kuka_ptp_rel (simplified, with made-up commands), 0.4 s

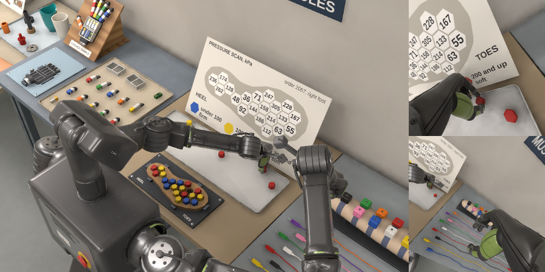R joints 109 73 -79 112 -90 94 -139, 423 -333 359, -18 3 -98, 98 -2 -18, 38, tips 15 21 124, 24 73 125, 6 73 125, -10 40 66, -21 39 59. L joints 71 -4 -92 42 40 -64 80, 649 0 28, 0 0 -100, -94 -33 0, 8, tips 15 -30 125, 15 -63 126, 7 -44 74, -10 -40 66, -21 -39 59. Torso joints 467. Base. Camera -285 -708 1373, 48 51 -71, 70 -71 -4

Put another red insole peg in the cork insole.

R: GRIP(37.6)
L: PTP_REL {A1 0.16, A2 0.07, A3 0.10, A4 0.13, A5 0.08, A6 -0.16, A7 -0.10}
L: GRIP(0.0)
L: SET_thumb({thumb_x 0.0, thumb_y -4.3, thumb_z -0.8})
L: SET_index({index_x 1.0, index_y 3.0, index_z -0.8})
L: SET_middle({middle_x 0.0, middle_y 0.1, middle_z -3.0})
L: SET_ring({ring_x 0.0, ring_y 0.0, ring_z -3.1})
L: SET_little({little_x 0.2, little_y -0.8, little_z -1.8})
